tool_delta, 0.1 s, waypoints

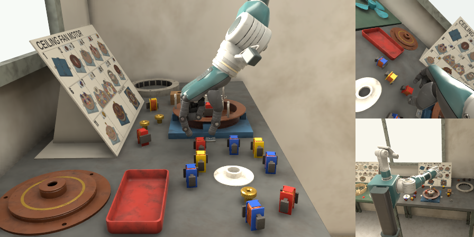R 39 272 669, 1 100 -1, -100 1 -5, 20, tips 15 22 124, 15 72 125, 7 43 74, -10 40 66, -21 39 60. Base. Camera 332, -1 34 94, 100 4 0

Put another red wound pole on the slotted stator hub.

R500500510500500500493t500505500i500496500m500500500r500500499l499501500
